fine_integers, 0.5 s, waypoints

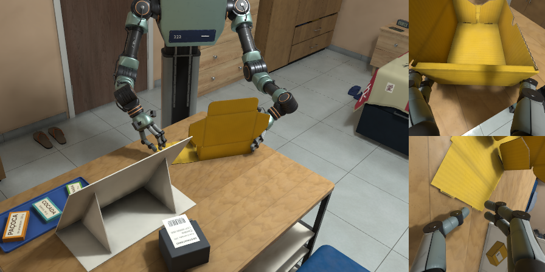R 659 -257 48, 46 45 -77, 54 54 64, 26, tips 0 -22 145, 12 21 146, -12 21 147. L 627 118 31, 7 -79 -62, -100 -7 -2, 126, tips 0 82 141, 12 -91 136, -12 -84 141. Base. Camera 1911 -465 955, -79 25 -56, 26 96 7
65905,-25662,4767,10442,25204,9179,2635,0,-2239,14540,1152,2124,14621,-1151,2087,14657,62740,11795,3145,17393,-16463,8707,12610,0,8172,14142,1151,-9089,13572,-1152,-8374,14053,0,0,0

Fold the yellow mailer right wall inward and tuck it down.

66179,-25997,3450,10348,25277,9203,2633,0,-2274,14578,1152,2085,14616,-1151,2098,14652,62715,11777,2749,17406,-16461,8678,12610,0,6715,14749,1151,-8495,13934,-1151,-6731,14773,14,7,-3
